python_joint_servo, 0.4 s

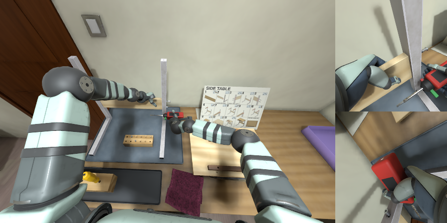R joints 75 14 80 82 20 51 112, 661 34 115, 97 23 6, 6 2 -100, 12, tips 12 23 101, 17 50 103, 3 45 102, -10 53 99. L joints 125 9 5 84 -16 -1 9, 665 148 183, 2 -47 -88, -100 -4 -1, 9, tips 12 -22 104, 17 -44 105, 3 -43 105, -11 -44 102. Torso joints 707. Base. Head 6 48. Camera 160 28 698, 65 5 -76, 10 -100 1
right.servo_j([1.304, 0.250, 1.395, 1.430, 0.354, 0.892, 1.959])
right.gripper.move(0.012)
right.move_thumb(0.012, 0.023, 0.101)
right.move_index(0.017, 0.050, 0.103)
right.move_middle(0.003, 0.045, 0.102)
right.move_ring(-0.010, 0.053, 0.099)
left.servo_j([2.179, 0.156, 0.081, 1.472, -0.284, -0.025, 0.163])
left.gripper.move(0.009)
left.move_thumb(0.012, -0.022, 0.104)
left.move_index(0.017, -0.044, 0.105)
left.move_middle(0.003, -0.043, 0.105)
left.move_ring(-0.011, -0.044, 0.102)
torso.move(0.707)
base.move(0.000, 0.000, 0.000)
head.move(0.097, 0.835)

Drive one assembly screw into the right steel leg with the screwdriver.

right.servo_j([1.308, 0.311, 1.390, 1.513, 0.355, 0.913, 1.964])
right.gripper.move(0.000)
right.move_thumb(0.019, 0.063, 0.080)
right.move_index(0.017, 0.030, 0.095)
right.move_middle(0.004, 0.038, 0.098)
right.move_ring(-0.010, 0.049, 0.097)
left.servo_j([2.184, 0.156, 0.083, 1.475, -0.281, -0.029, 0.171])
left.gripper.move(0.000)
left.move_thumb(0.022, -0.071, 0.071)
left.move_index(0.016, -0.022, 0.092)
left.move_middle(0.005, -0.020, 0.088)
left.move_ring(-0.011, -0.040, 0.100)
